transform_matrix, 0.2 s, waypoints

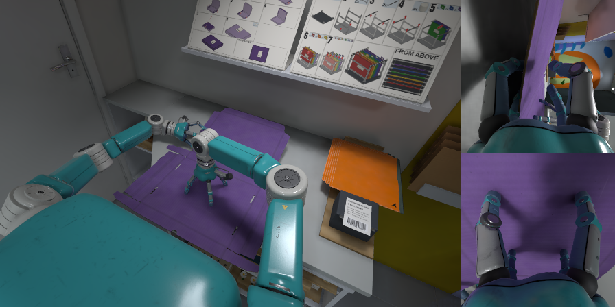R 455 68 13, -2 0 -100, -70 71 1, 126, tips 0 -74 123, 73 0 123, 0 72 123, -73 0 123. L 673 215 45, 35 -92 -18, 64 9 76, 52, tips 0 31 123, 32 0 123, 0 -34 124, -31 0 123. Base. Camera -9 -230 678, 68 31 -67, 46 -89 6
right matrix: -0.711 -0.703 -0.017 0.455 -0.703 0.711 0.002 0.068 0.010 0.014 -1.000 0.013; gripper: 0.126; thumb: 0.000 -0.074 0.123; index: 0.073 0.000 0.123; middle: 0.000 0.072 0.123; ring: -0.073 0.000 0.123
left matrix: 0.681 0.644 0.349 0.673 0.383 0.094 -0.919 0.215 -0.625 0.759 -0.182 0.045; gripper: 0.052; thumb: 0.000 0.031 0.123; index: 0.032 0.000 0.123; middle: 0.000 -0.034 0.124; ring: -0.031 0.000 0.123
base: 0.000 0.000 0.000

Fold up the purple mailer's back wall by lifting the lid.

right matrix: -0.709 -0.704 -0.037 0.455 -0.705 0.710 0.007 0.066 0.022 0.031 -0.999 0.002; thumb: 0.000 -0.072 0.124; middle: 0.000 0.073 0.123; ring: -0.072 0.000 0.123
left matrix: 0.680 0.646 0.347 0.674 0.380 0.096 -0.920 0.215 -0.628 0.757 -0.180 0.046; gripper: 0.049; middle: 0.000 -0.032 0.123; ring: -0.032 0.000 0.123
